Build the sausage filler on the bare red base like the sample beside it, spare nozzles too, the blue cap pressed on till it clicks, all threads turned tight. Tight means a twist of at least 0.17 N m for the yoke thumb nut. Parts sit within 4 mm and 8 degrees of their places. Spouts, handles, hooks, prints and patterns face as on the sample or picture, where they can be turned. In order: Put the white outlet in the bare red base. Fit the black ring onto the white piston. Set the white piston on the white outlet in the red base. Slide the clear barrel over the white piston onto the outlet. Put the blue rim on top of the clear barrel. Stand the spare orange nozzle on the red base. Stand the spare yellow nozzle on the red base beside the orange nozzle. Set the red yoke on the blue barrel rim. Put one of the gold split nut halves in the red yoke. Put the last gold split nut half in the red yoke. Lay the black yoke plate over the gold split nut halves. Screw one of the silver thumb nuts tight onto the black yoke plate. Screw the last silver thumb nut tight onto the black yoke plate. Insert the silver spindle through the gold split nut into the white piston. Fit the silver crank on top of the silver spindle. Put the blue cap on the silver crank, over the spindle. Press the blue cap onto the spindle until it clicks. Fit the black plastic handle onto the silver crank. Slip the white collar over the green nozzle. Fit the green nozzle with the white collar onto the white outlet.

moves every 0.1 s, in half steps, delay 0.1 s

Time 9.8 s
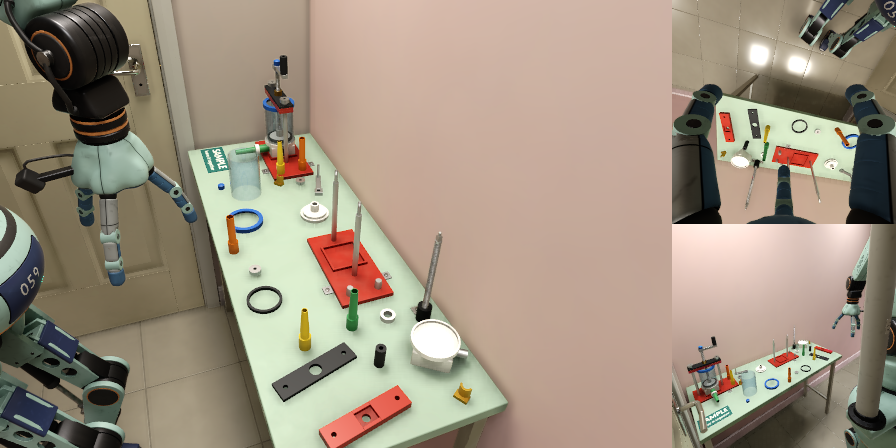C537 R432608383500600500493500600142t500418647i571541647m429541647e370490407

hold
B504498503
B514494512
B527489523
B539484533
B549480541
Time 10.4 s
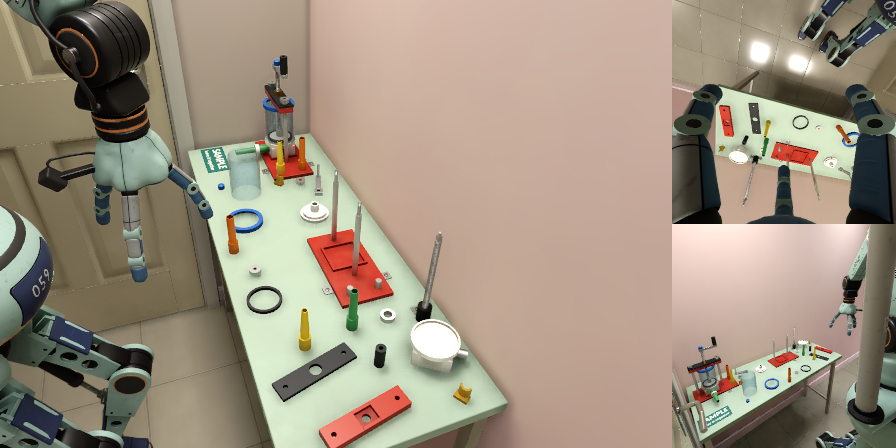C537 R444608385500600500487500599142t500418647i571541647m429541647e380490405

B555477546
B556477547
B553479545
B547481541
B538485533
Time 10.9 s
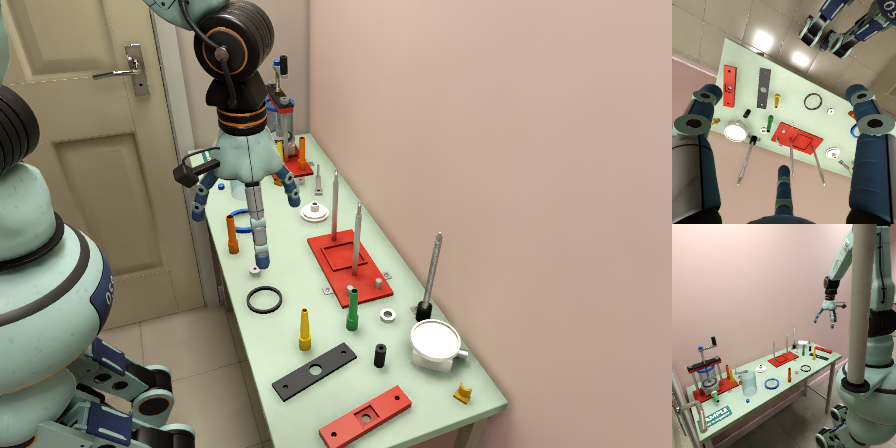C537 R478609393499600500470500595142t500418647i571541647m429541647e411490402

B526490522
B512495511
hold
hold
hold
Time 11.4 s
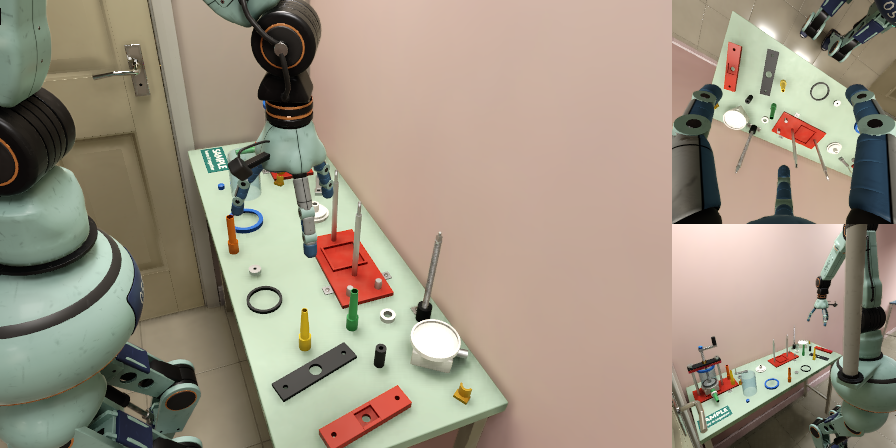C537 R484608396500600500466500594142t500418647i571541647m429541647e418490402

hold
hold
hold
hold
R500502500
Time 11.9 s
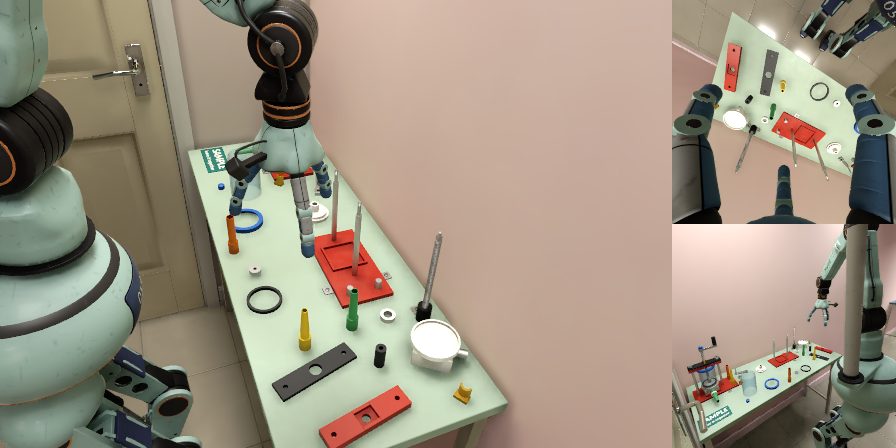C537 R485608396500600500466500594142t500418647i571541647m429541647e418490402

R500510500e500510500
R498522500e498522502
R496532499e496538501
R496538499500500500500e496546501
R500548500e500548502
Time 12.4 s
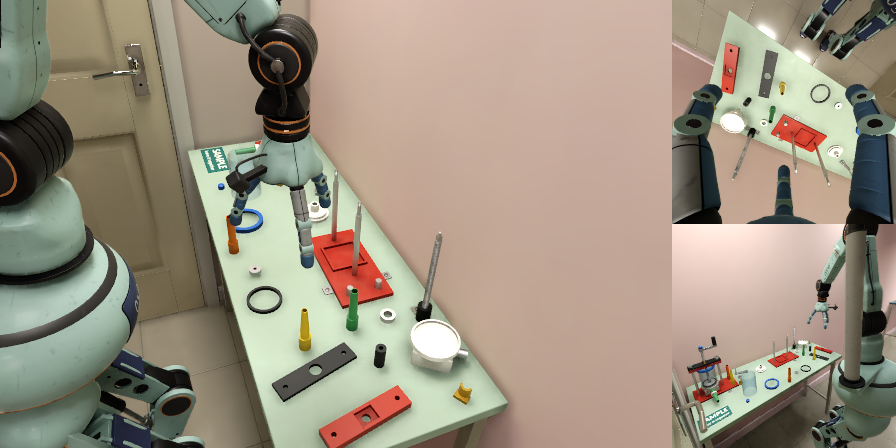C537 R484616396499600500466500594142t500418647i571541647m429541647e418497402

R502550500e504548501
R502544500e500544500
R502538500e498540502
R502536500e498540502
R502536500e498540502
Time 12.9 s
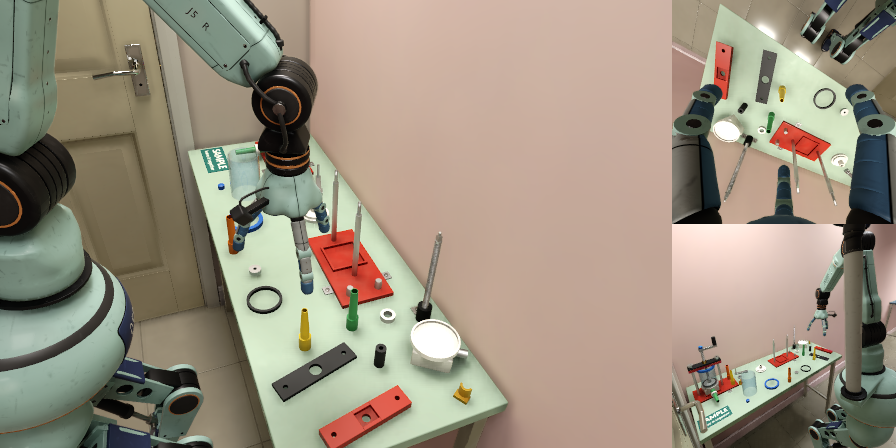C537 R485628396499600500466500594142t500418647i571541647m429541647e419509403

R500540500e500540502
R500542500e502540500
R500538500e500538502
R502538500e500538502
R500540500e500540502
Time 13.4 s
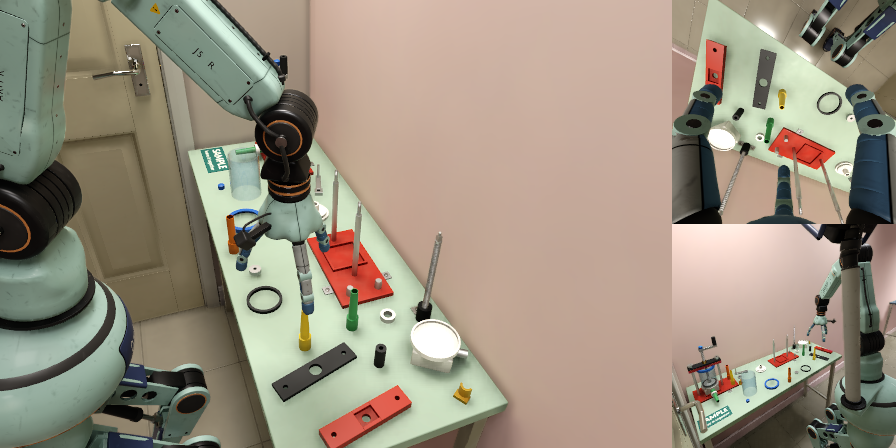C537 R485638396499600500466500594142t500418647i571541647m429541647e419520403

R500542500e502542502
R500542500e502542502
R502542500e501542504
R502540500e499542504
R500538500e495542505
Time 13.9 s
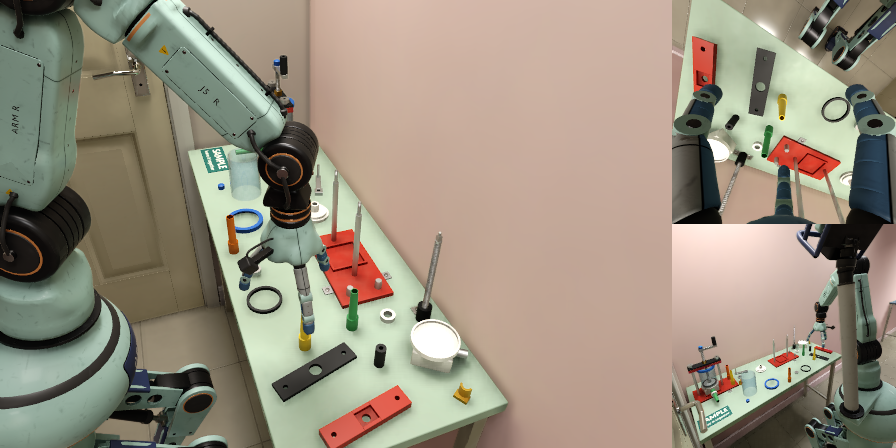C537 R485650396499600500466500594142t500418647i571541647m429541647e419531404

R498528500e489538505
R498516500e492524503
hold
hold
hold
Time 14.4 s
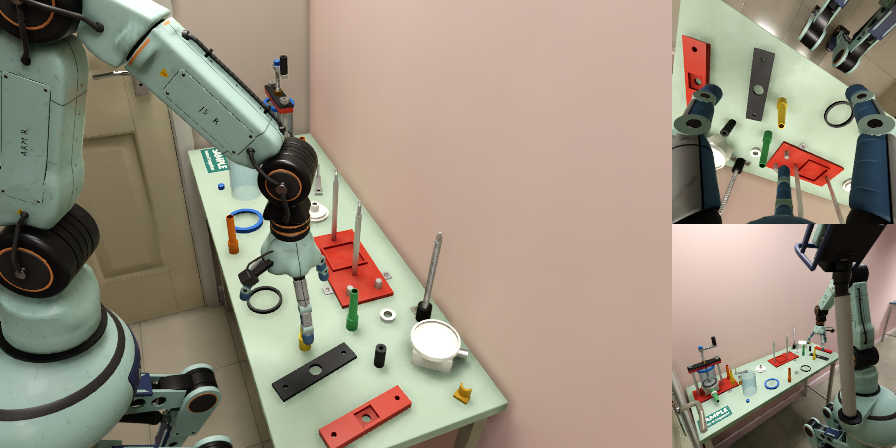C537 R485653396499600500466500594142t500418647i571541647m429541647e418536404

hold
hold
R500494500
R504488501500502500500t500505500i495497500m505497500
R526490500500514500500t500512500i490494500m510494500
R553496499500526500500i490494500m510494500
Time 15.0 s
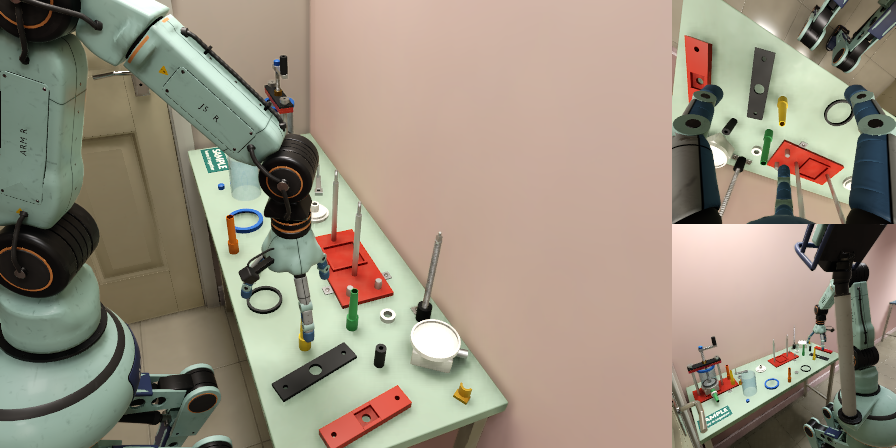C537 R487652396499600500470500595136t500423647i566538647m434538647e418537404

R581504497500540500500t500510499i491495499m509495499
R599510498500552498500t500507500i492495500m508495500
R607514497500556498500t500506500i496498500m504498500
R609514497500556498500i499500500m501500500
R609514497500556498500t500504502i488493501m512493501
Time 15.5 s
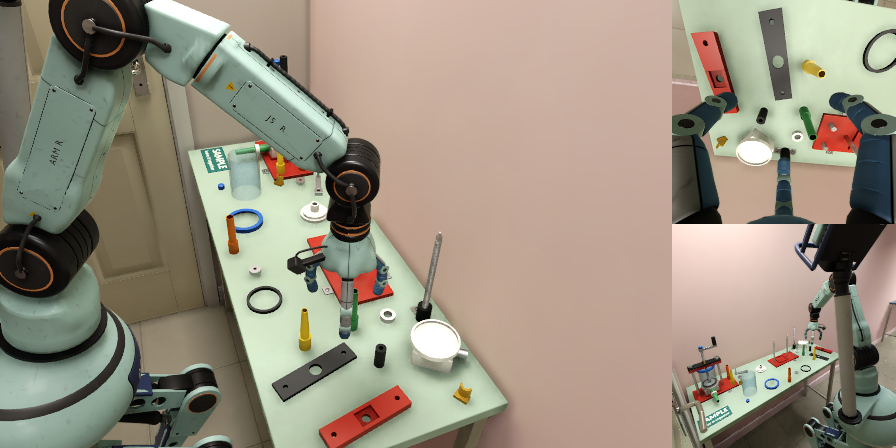C537 R513654395499600500516500599112t500436647i556532647m444532647e439546403

R607512497500558498500t500499500i498499500m502499500
R609514497500556498500t500501500i498498500m502498500
R607518497500552498500t500515499i484491499m516491499
R601530498500552498500t500502499i503501499m497502499
R589544499500550498500
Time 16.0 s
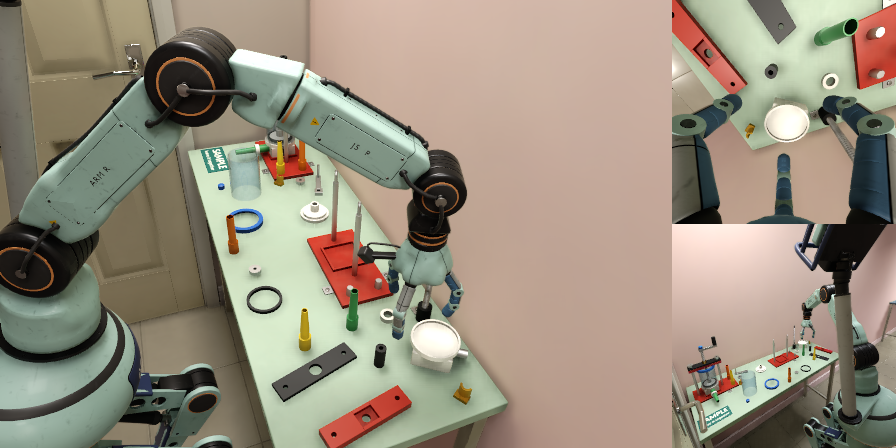C537 R542659395499600500562500578087t500446647i543525647m457525647e462564400

R555558498500532498500
R520564499t500496500
R502546500
R498526502
Ri500501500
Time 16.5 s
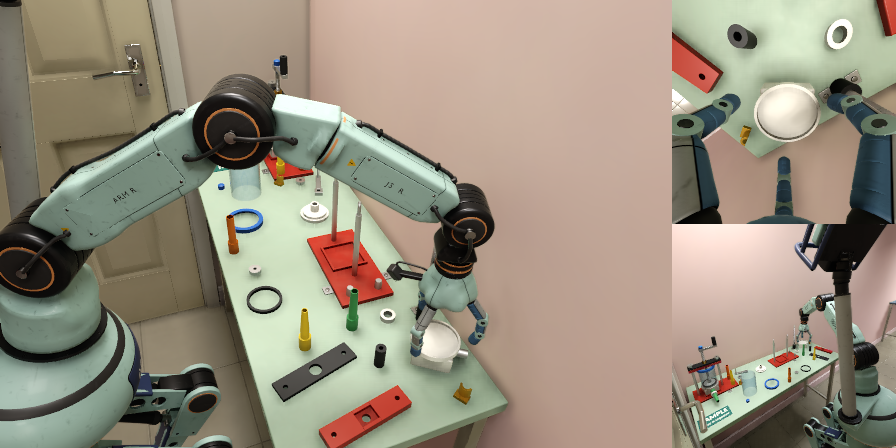C537 R549672395500600500573500569108t500438647i554530646m446531646e469574400

R500502500
hold
hold
R500506498
R500514498
R498520498
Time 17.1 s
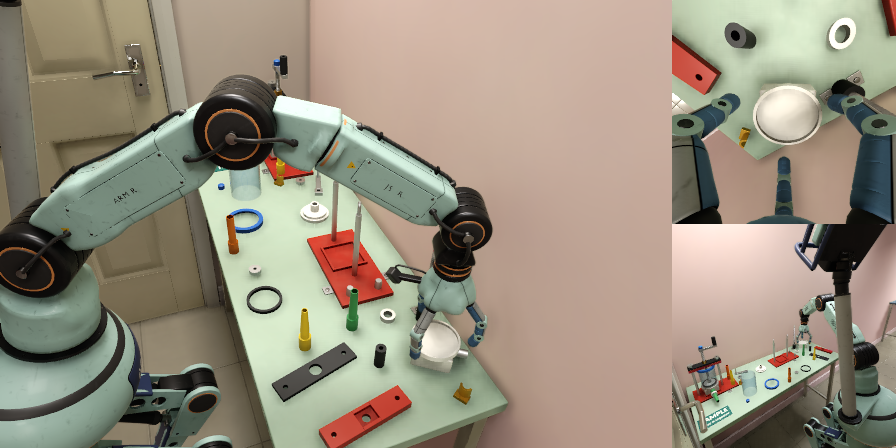C537 R549673394500600500573500569108t500438647i553531646m446531646e470574400

R498524498
R500520498
R500514498
hold
hold
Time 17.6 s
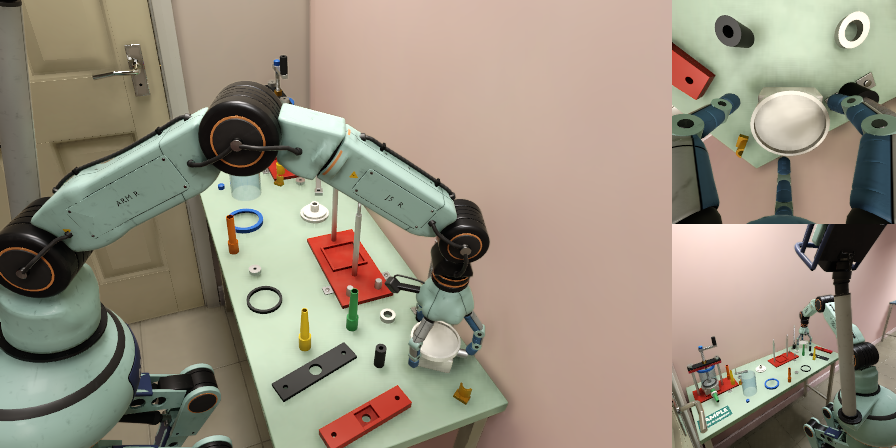C537 R549677394500600500573500569108t500438647i553531646m446531646e471576399

Rt500506500i494496500m506497500
Rt500512500i489493500m511494500
Rt500512500m511493500
Ri500500501m510494500
R500500500t500504500i503502500m500500501
Rt500503500m500501500
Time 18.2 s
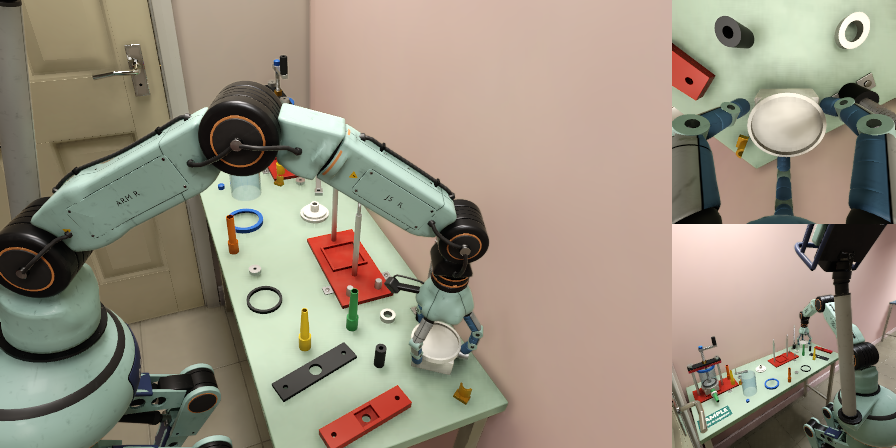C537 R549677394500600500573500569088t500450647i548527647m455525646e471576399

Rt500493500i498499500m502500500
Rt500505500i484491499m516491498
Rt500515498i472484496m527484494
Rt500524496i467481492m533481490
hold
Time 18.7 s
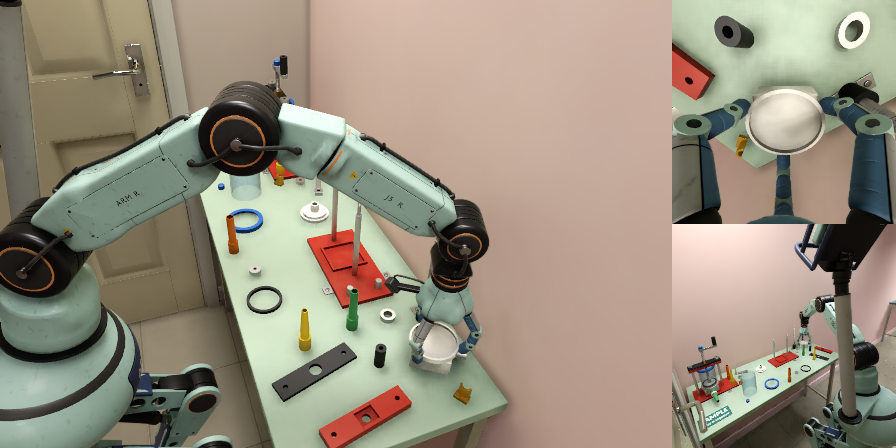C537 R549677394500600500573500569082t500451647i545524647m458522646e471576399

Ri468484492
Rm531485491
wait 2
R500494500
R500484502500502500500
R496466501500508500500
R487448504500516500500
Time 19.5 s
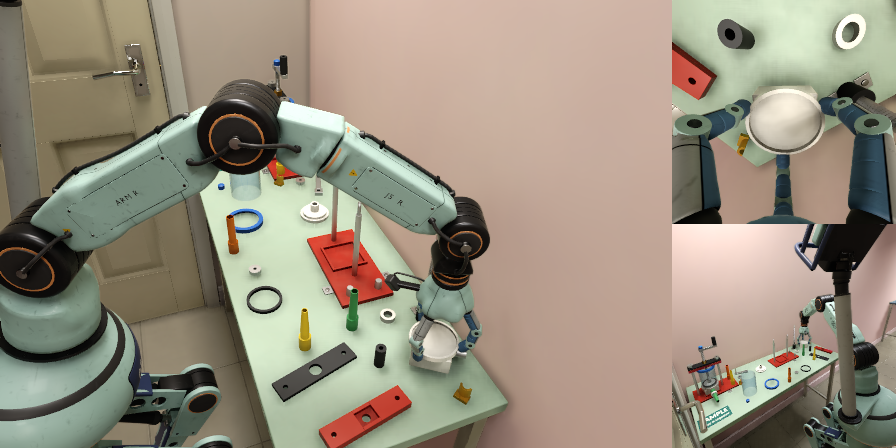C537 R548674394500600500574500567082t500451647i545525647m459522647e470574400

R464432513500532500500
R440424524500546500500
R425424528500554500500
R421426529502556500500
R421428529502558500500t500520496i468485492m532486490
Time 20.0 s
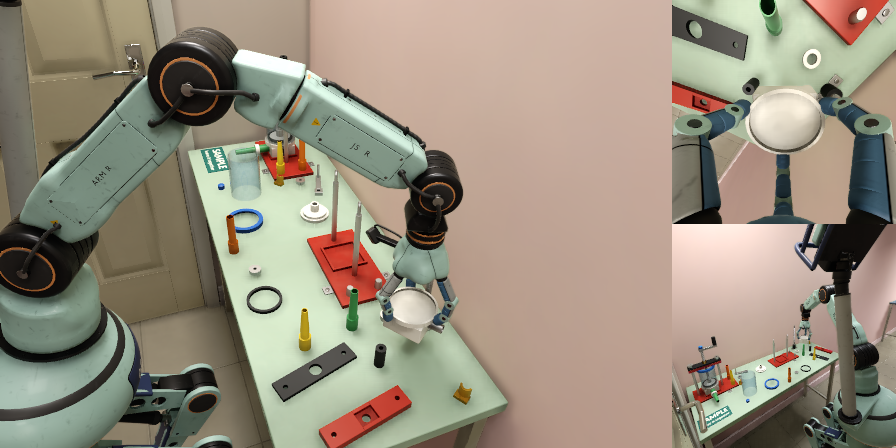C537 R533655400501600500595499531082t500451647i545525647m459522647e453556403

R419428529500562502500
R419428529500562502500
R419426531500564502500
R421426533502564502500
R424428540502566500500
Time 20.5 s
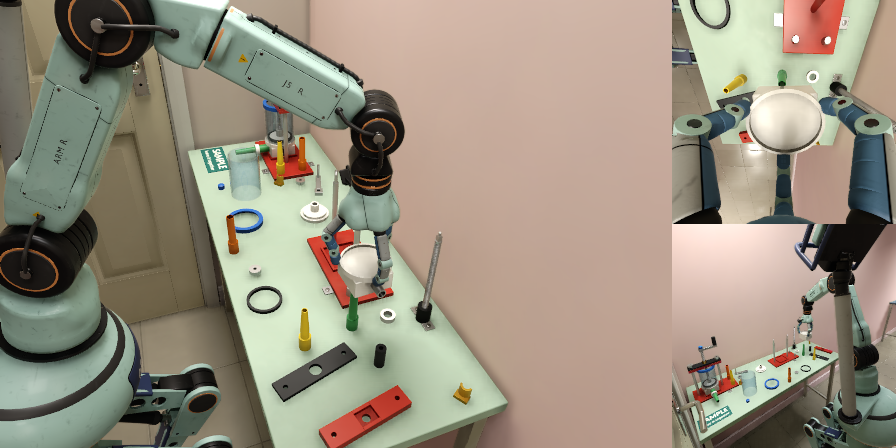C537 R511636408501600500596499474082t500451647i545525647m459523646e430541406

R432430551500572500500t500519496i469486492m531486491
R444436565500578502500
R464446584502582502500
R484460595502580502500
R508474602502578502500
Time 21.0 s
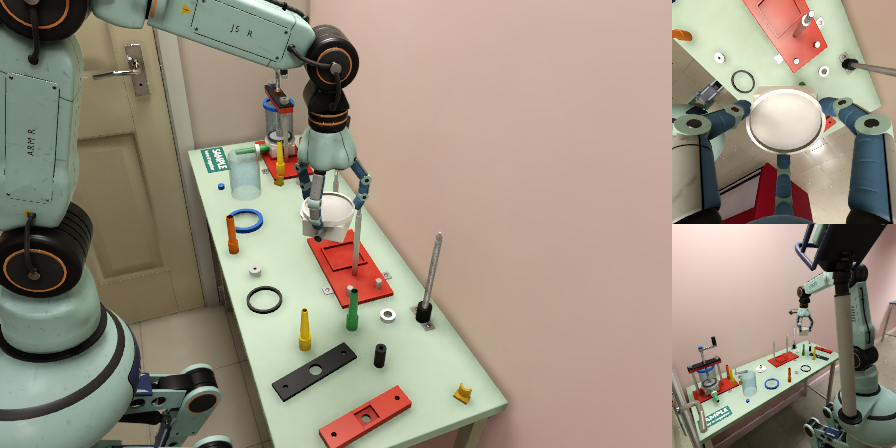C537 R499621427500600499555499417082t500452646i545525647m459523647e417536407

R523486606502574500500
R533496606502568500500
R536504604502566500500
R535528594502560500500t500518497i469487493m530487491
R529554581502552500500
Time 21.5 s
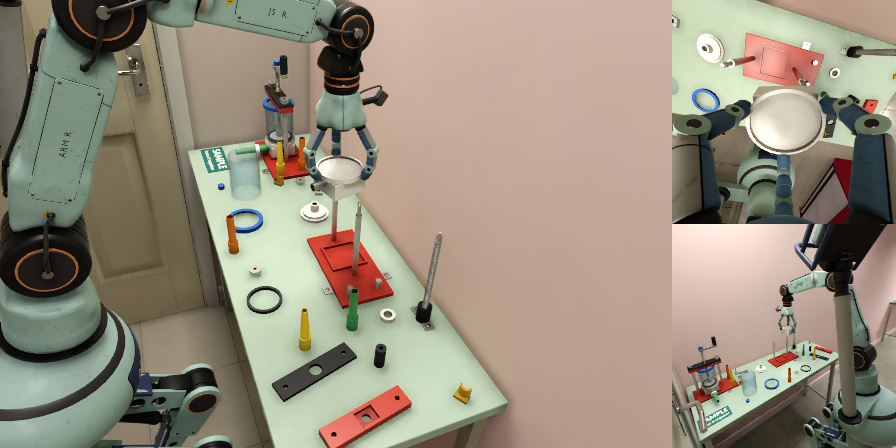C537 R506622455499600499495499400082t500452646i545525647m459523647e431543416

R519580551502532498500
R510600526502512498500
R503608507
R502610500
R500606498
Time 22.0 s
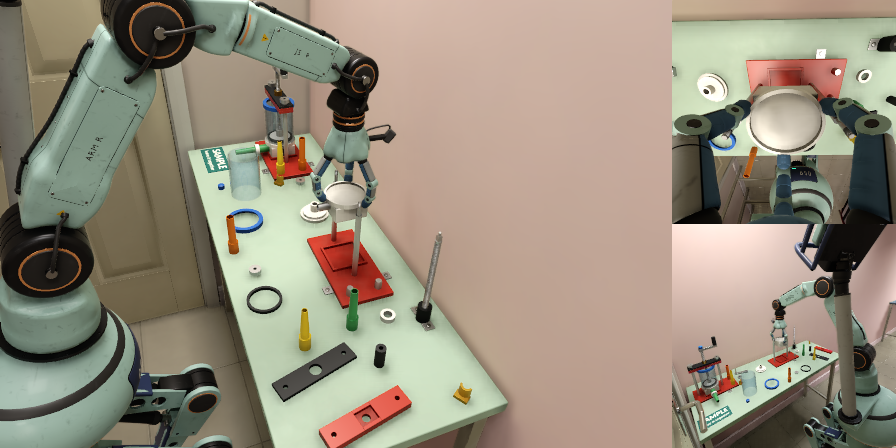C537 R509648462499600500481500402082t500452646i545525647m459523646e441550422

R500602498
R500588500
R500570500
R498546500
R500522500
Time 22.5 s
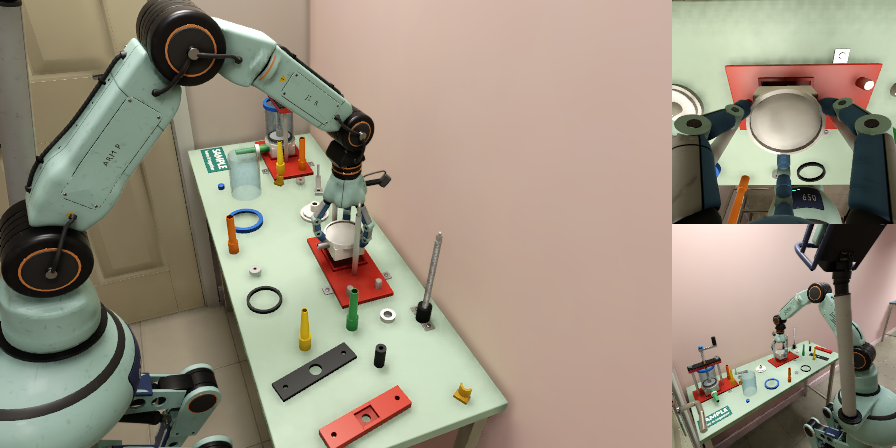C537 R509670462499600500481500402082t500452646i545525647m459523646e448557426

R500508500
hold
hold
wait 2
R502498498498500500500
R502500498
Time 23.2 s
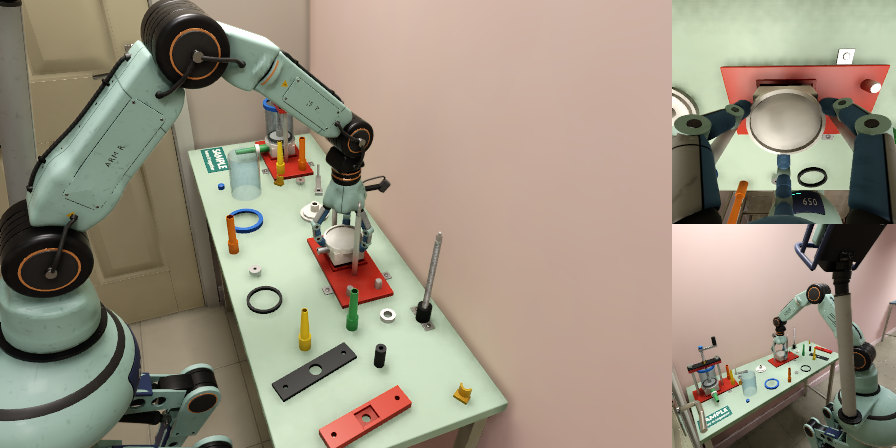C537 R509672462500600500481500402082t500452646i545525647m459523646e449558427

R500504500498500500500
R500506500i469487493m531488491
R500508500
R500508500
R500508500
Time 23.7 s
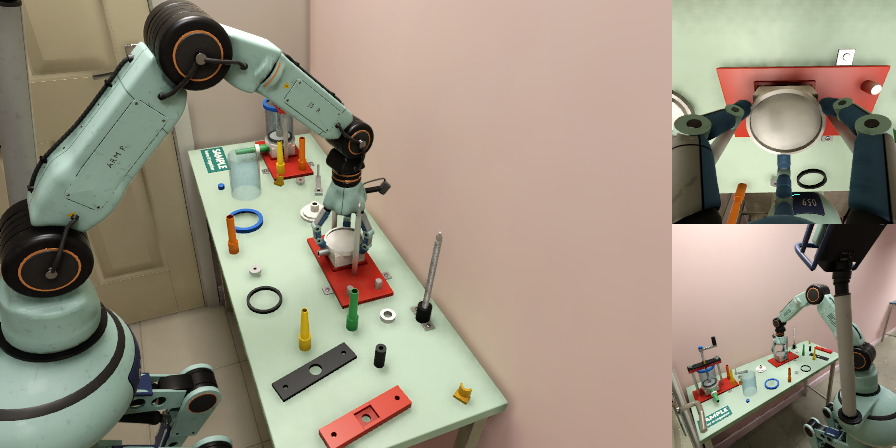C537 R509674462500600499481499402082t500452646i545526647m459524646e450559427

R500506500
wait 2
R500504500t500509499i484494498m516494497
Rt500501500i499500500m500500501
Rt500498500i502501500m498501500
Rt500496500i503502500m497502500
Rt500493500i505503500m494504500
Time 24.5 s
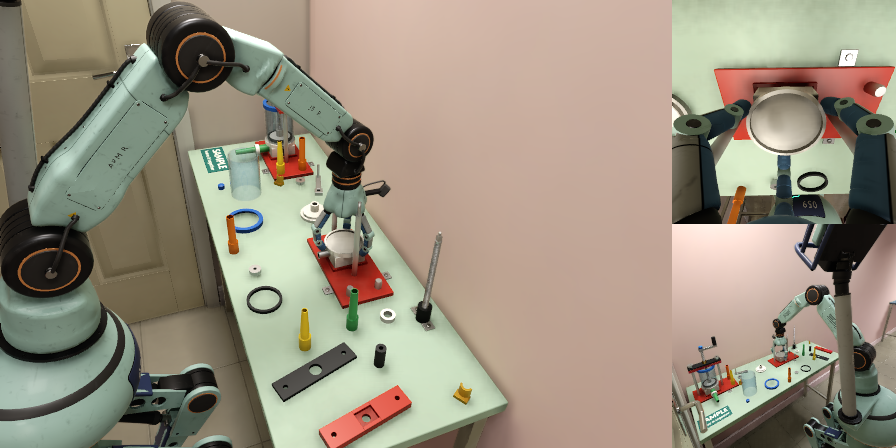C537 R510675462500600499481499402087t500450646i548527647m457525647e450559428

Rt500493500i505503500m494504500
Rt500496500i501501500m496502500
Ri498499500
Ri497499500
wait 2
R500490500
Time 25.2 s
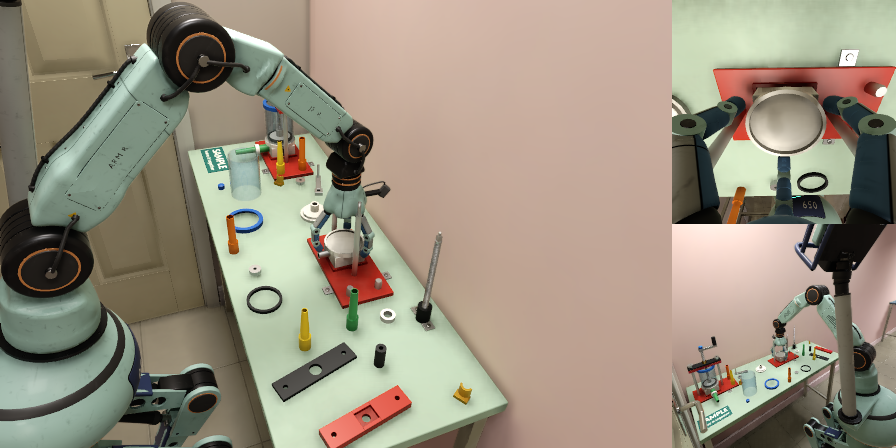C537 R510675462500600499481499402096t500444646i549528647m452528647e450559428

R500478500t500504500i496498500m504498500
R500454500
R500428500i496498500m504498500
R498406500t500502500i496498500m504498500
R498394500t500503500i496497500m504498500
